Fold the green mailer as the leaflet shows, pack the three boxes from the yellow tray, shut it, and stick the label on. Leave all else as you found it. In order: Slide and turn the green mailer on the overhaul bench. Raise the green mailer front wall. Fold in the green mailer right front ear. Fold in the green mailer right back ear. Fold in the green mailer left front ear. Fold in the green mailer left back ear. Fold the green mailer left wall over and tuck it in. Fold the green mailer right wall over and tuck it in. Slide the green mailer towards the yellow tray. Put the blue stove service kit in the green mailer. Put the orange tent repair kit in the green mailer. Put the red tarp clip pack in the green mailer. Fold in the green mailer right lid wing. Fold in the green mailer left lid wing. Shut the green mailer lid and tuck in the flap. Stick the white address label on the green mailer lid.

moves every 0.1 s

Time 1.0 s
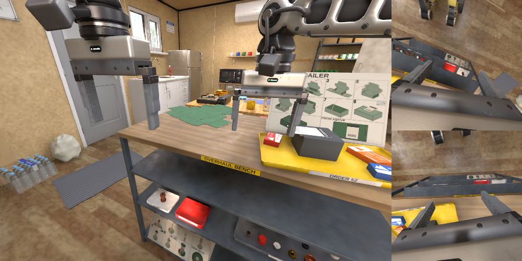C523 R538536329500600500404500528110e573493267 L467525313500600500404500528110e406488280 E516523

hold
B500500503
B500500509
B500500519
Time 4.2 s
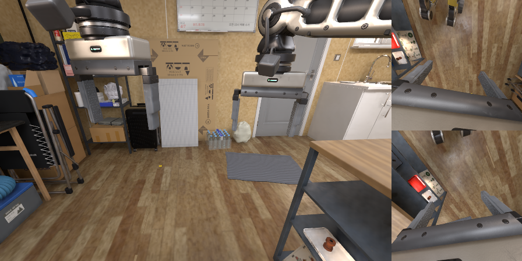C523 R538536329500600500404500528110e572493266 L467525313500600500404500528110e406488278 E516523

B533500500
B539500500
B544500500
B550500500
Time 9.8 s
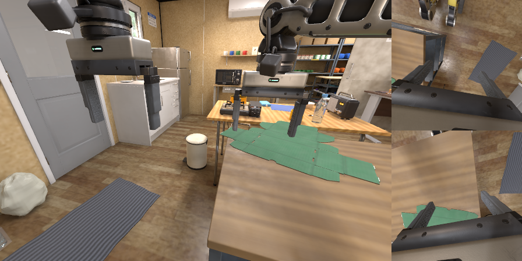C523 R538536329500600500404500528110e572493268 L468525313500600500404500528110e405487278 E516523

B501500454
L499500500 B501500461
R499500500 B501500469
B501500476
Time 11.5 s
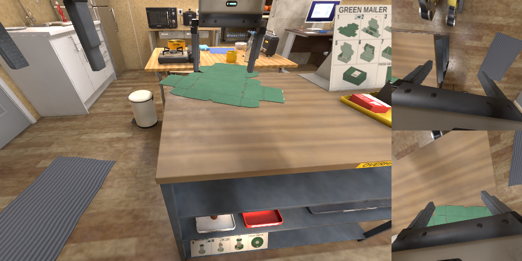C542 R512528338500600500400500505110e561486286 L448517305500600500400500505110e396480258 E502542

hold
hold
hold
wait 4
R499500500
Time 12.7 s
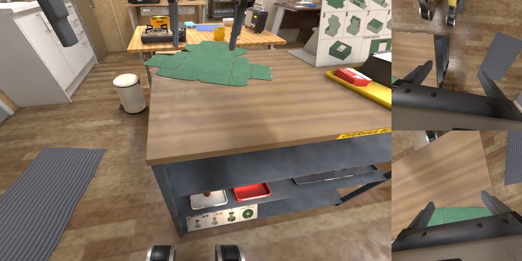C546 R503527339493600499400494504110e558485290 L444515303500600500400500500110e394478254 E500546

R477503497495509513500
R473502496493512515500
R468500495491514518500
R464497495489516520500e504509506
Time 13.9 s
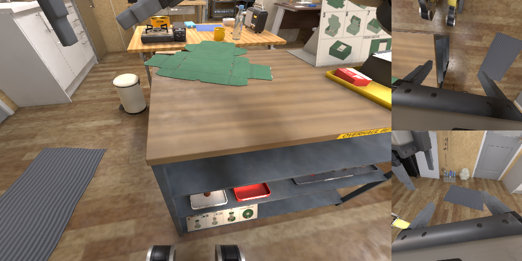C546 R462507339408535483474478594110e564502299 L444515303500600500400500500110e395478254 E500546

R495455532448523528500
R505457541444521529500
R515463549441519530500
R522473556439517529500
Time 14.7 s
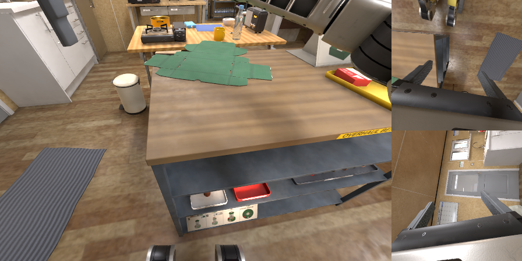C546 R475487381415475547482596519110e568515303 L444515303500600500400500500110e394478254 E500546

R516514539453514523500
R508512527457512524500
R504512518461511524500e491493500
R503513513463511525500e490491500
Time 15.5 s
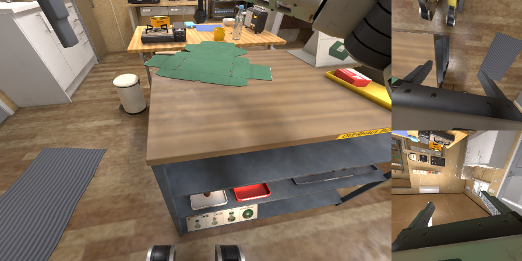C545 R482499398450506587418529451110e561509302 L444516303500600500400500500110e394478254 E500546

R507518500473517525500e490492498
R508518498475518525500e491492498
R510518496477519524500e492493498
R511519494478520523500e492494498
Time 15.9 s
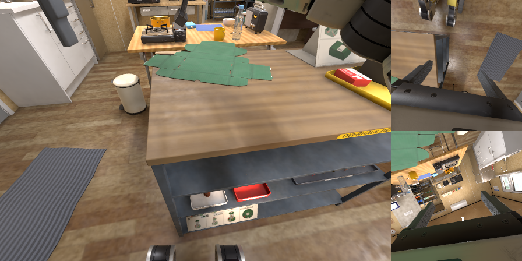C545 R485507397469524592406480473110e558506302 L444515303500600500400500500110e394478254 E500546

R517522494479522518500e491495498
R526526496479522508500e491497498
R533529496479516496500e492501501
R534530495479509489500e495504502
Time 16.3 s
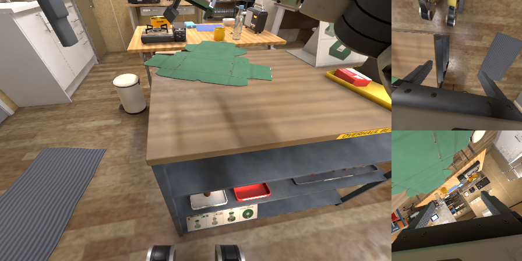C545 R496518395492548587407465510110e554505301 L444515303500600500400500500110e395478254 E500546

R529530492479504487500e495505501
R523526489480501488500e494504501
R519523487481498490500
R517521487482497492500
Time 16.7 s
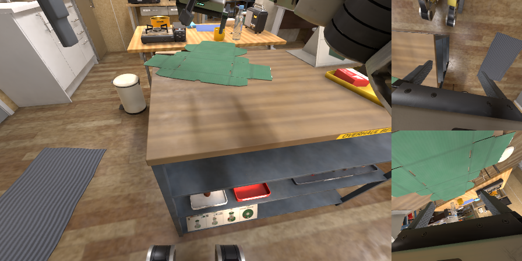C546 R506529390503572569403486520110e553507302 L444515303500600500400500500110e394478254 E500546

R513518487484497494500
R509515487486497495500
R507511488488496496500
R506509490491497497500
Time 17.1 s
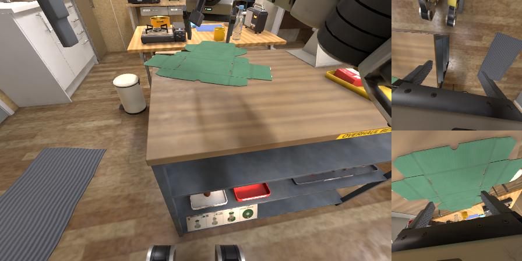C546 R511536385506585552401497516110e551508302 L444515303500600500400500500110e394478254 E500546

R504507492493498498500
R502504495496498499500
R501502498498499500500
hold
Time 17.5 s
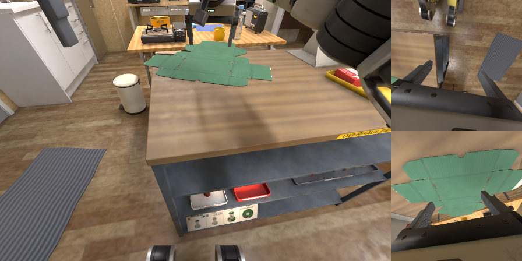C546 R512538383506588547401500513110e551509302 L444515303500600500400500500110e394478254 E500546

R500500500
hold
hold
L491521497505493492500
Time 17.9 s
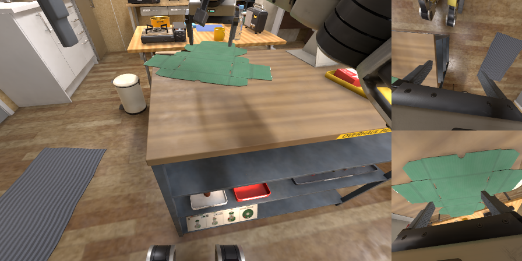C546 R512538383506588547401500514110e551509302 L444516303501600501400501499110e394478254 E500546

L483542495509487484460
L480548496511484478460
L484543499512485477460
L488539503511487476460
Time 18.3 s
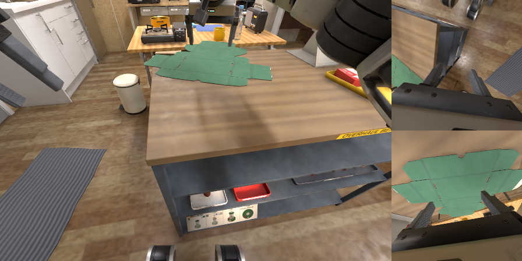C546 R512538383506588547401500514110e551509302 L436536302530593520408534480048e375502242 E500546

L489536507510489475460
L490535510509491475467
L491538513508493473500
L493543518507495471500e515590476
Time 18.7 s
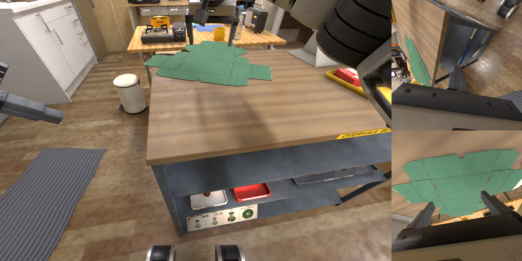C545 R512538383506588547401500514110e551509302 L432551307560572536431569477000e370541232 E500546

L495546523505498471500
L499546526502501473500
L503544529500503475500
L507541532498505476500e516531523
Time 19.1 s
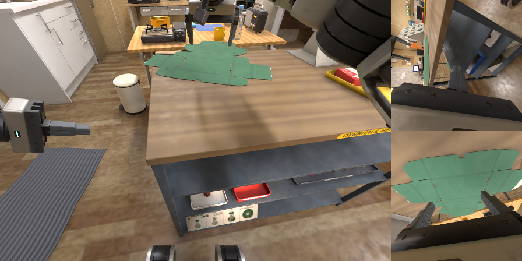C545 R512537383506588547401500514110e551508302 L433571319583542535463591479000e377564229 E500546

L513536537496506478500e522534538
L519530540495507479500
L525522542494508481500
L529515543493508483500
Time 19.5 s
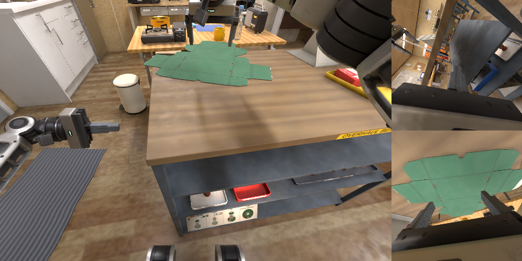C546 R512538383506588547401500514110e551509302 L442583336596517523489596474000e389578248 E500546

L533508544492508485500
L534502542492507487500
L524499529495505492500
L510498512
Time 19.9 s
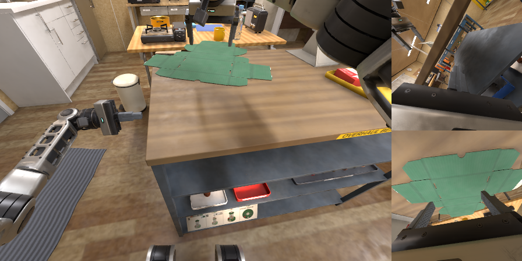C546 R512538383506588547401500514110e551509302 L454584350599503512501594466000e405580270 E500546

hold
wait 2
L499500500
hold
L499500500
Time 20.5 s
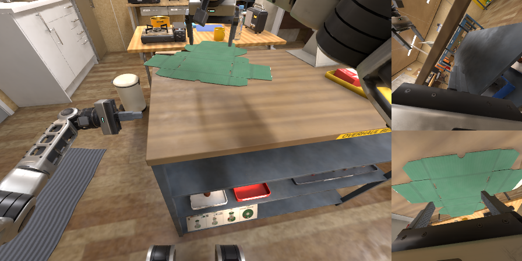C546 R512538383506588547401500514110e551509302 L454584350599503513501594466000e405580271 E500546

L499500500
hold
hold
R499521507500500500493
R498542513500500500490
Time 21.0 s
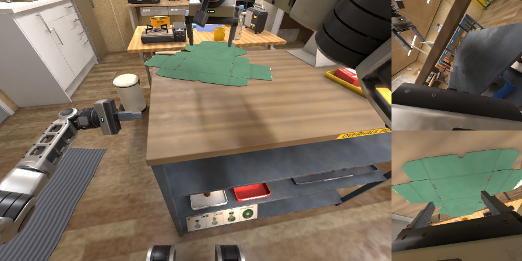C545 R512540384506588547401500514103e551510303 L453584350599503513501594466000e405580271 E500546

R498554513
R499549509
R500535504
R500518501
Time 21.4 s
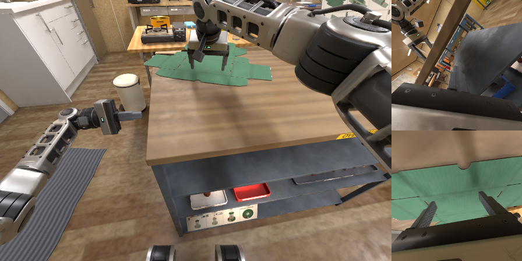C546 R511560388506588546401500514100e551521305 L453584350599503513501594466000e405580271 E500546

R500509500
R500508500
R500506500
hold
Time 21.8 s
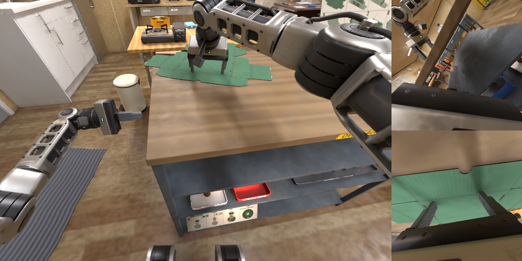C545 R511563388507588547401500514100e551522305 L453584350599503513501594466000e405580271 E500546

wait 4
L501501501
hold
hold
hold
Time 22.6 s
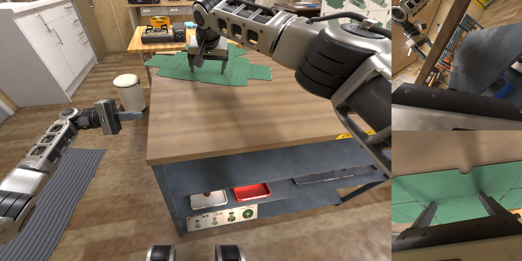C545 R511562388507588547401500514100e551522305 L454584350599503513501594466000e405580271 E500546

R499506493
R498505485499499500500
R496506476498493500500e528498498
R495506470498486500500
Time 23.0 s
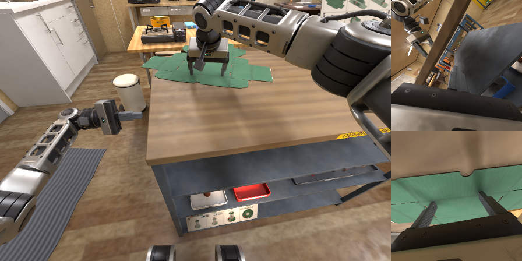C545 R510562381503588548400500507100e558521305 L454584350599503513501594466000e405580271 E500546

R494506461498483500500
R493505455498483500500
R492506452498483500500
R493506451498483500500e528500493
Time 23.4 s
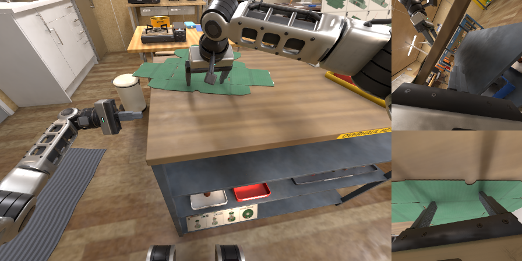C545 R507562364491587548402500482100e573522303 L454584350599503513501594466000e405580271 E500546

R493506451497483500500 L500500500
R493506450498483499500
R493506450498482499500
R494506450498482499500
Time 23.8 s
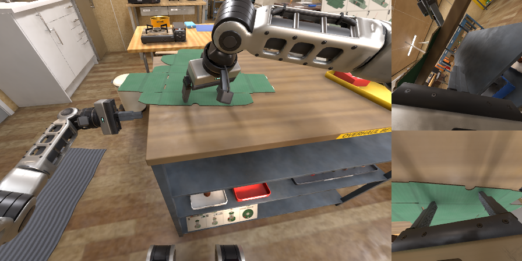C545 R504562344480587545409500459100e583521299 L454584350599503513501594466000e405580271 E500546

R494506451498482499500
R494506453497483499500e513499494
R496506469497489499500e505498497
R499506486498495499500
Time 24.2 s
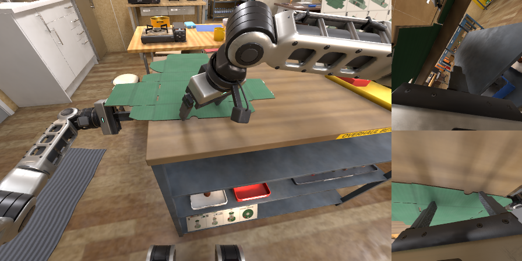C545 R502562329473587540418501443101e589521297 L454584350599503513501594466000e405580271 E500546

hold
hold
R499496507497506500500
R498489517497512500500
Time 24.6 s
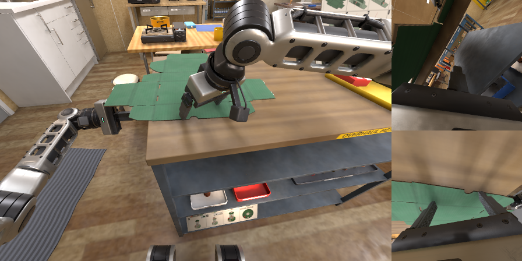C546 R502561331475588540415501447100e588521297 L454584350599503513501594466000e405580271 E500546

R497488529499518501500
R498494535500522500500
R498498538500524500500
R497498538500524500500
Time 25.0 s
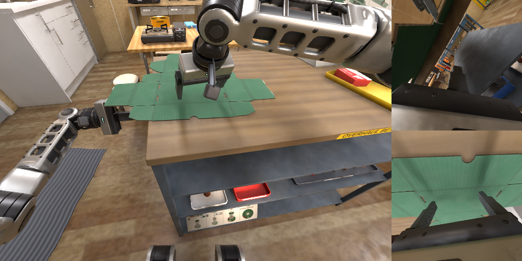C546 R501559346489589545403500476100e578518301 L454584350599503513501594466000e405580271 E500546

R497498538500523500500
R498500537501523500500
R498505533501521500500e469497505
R498511527501517500500
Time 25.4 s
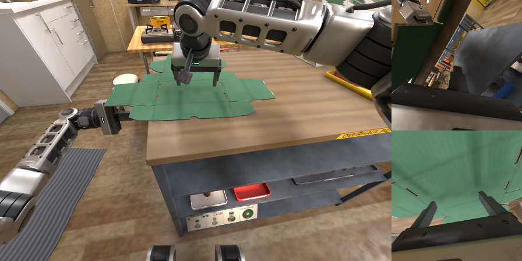C546 R500560361504588546400500508100e565518304 L454584350599503513501594466000e405580271 E500546

R499512516501509500500
R500511504
R498506493500500500500
R496505484499499500500
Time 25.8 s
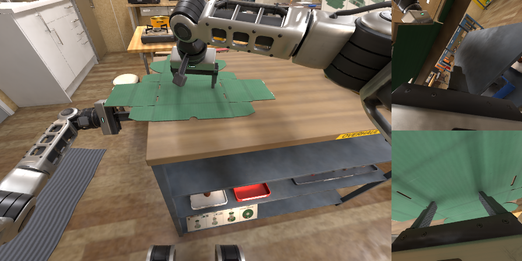C545 R500562362507588547401500514100e561519304 L454584350599503513501594466000e405580271 E500546

R492505468499493500500
R489505455499487500500
R487506447499485500500e514499498
R486505445499486500500e511498498
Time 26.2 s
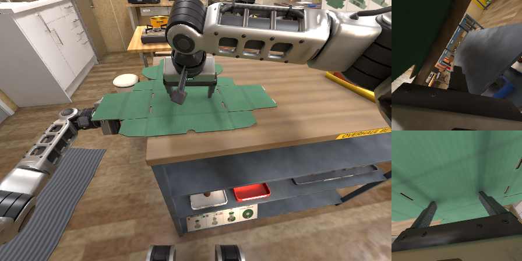C545 R495562344499588548400500497100e566518304 L454584350599503513501594466000e405580271 E500546

R486505444498486500500e505499499
R488506448498487500500e503498499
R493506465499492500500e501501500
Re500501500
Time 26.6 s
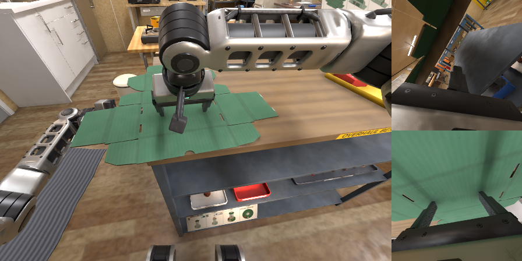C545 R491563328492587548401500484100e568517303 L454584350599503513501594466000e405580271 E500546

hold
hold
R498505489
R496505481
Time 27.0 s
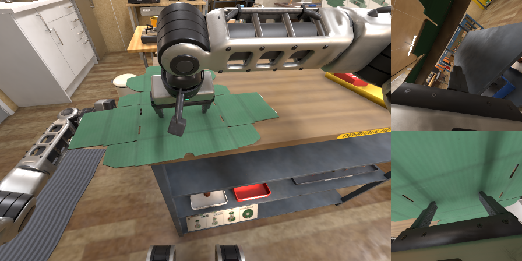C546 R491562326492587548401500484100e568516303 L454584350599503513501594466000e405580271 E500546

R493506473
R492505468
R492505465
R493505467
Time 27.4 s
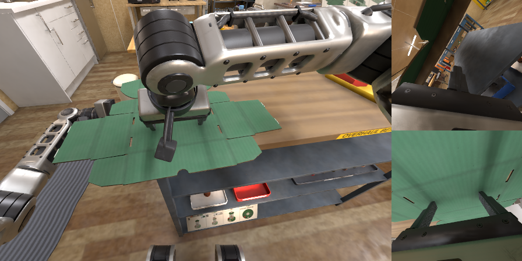C545 R488562314492587548401500484100e563515304 L454584350599503513501594466000e405580271 E500546

R495505477
hold
hold
hold
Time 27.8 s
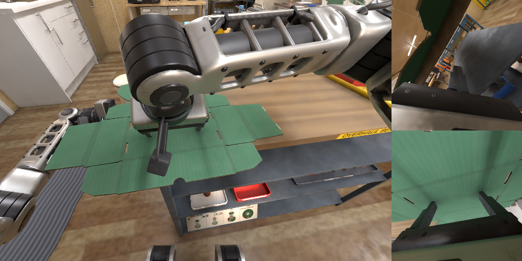C545 R487562310492587548401500484100e561515304 L454584350599503513501594466000e405580271 E500546

R501498496506498501491 L503490505500499500500
R502493495514498503480 L506481509500498500500
R503493495521499504500 L508476510500497500500
R503500496521499504500 L507477510500497500500
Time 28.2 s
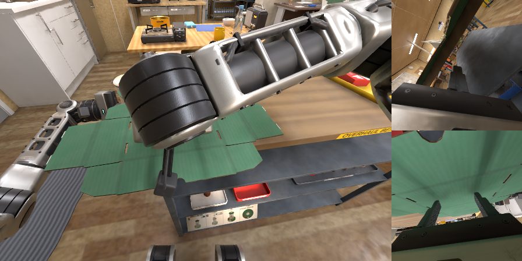C546 R488560309488574566402500482080e560512303 L456576353599504516502594466000e405579272 E500546

R501507497514499503500 L506476507
R500510499 L505475503
R500507500 L503467500505500500500
L501457499510501499500
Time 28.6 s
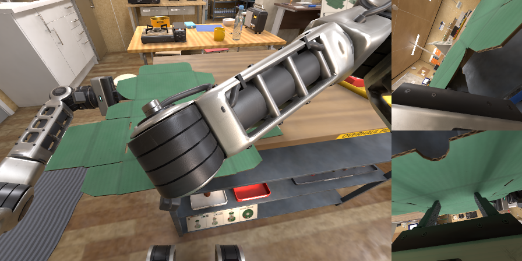C545 R488562308486567573402500482080e557513304 L458563355599503517502595470000e404577274 E500546

R501507499 L501453494512502499500
Re500499500 L501452490512502500500e491490502
L503454483512502501500e488491498
L505458477512502502500
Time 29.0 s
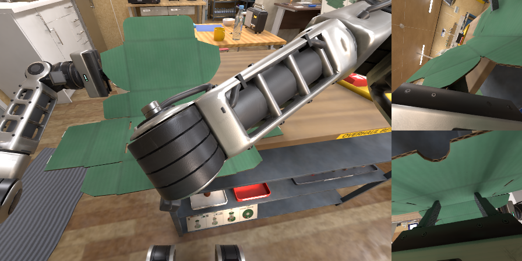C545 R488562308486567573402500482080e557511303 L459544349599501514501599488000e401572275 E500546

L506463472511501502500
L506469466510501502500
L507477461506501502500
L508485457502501502500
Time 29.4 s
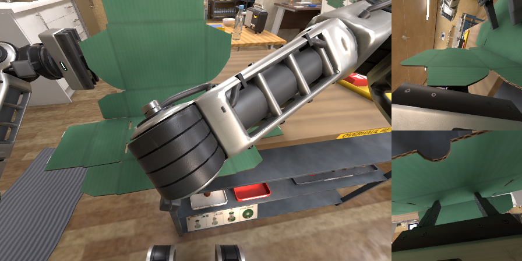C545 R488562308486567573402500482080e557511303 L462532334599503514497600500000e395572270 E500546

L509493455500501502500
L509499454500500502500
L509506454500500502500
L509511456499500502500
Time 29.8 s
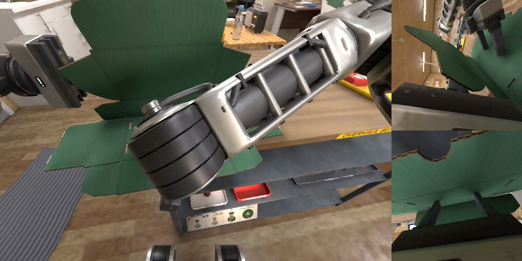C545 R488562308486567573402500482080e557511303 L465532314599506514494600499000e388573257 E500546

L506512468
L504510481
L502506492
L500501501
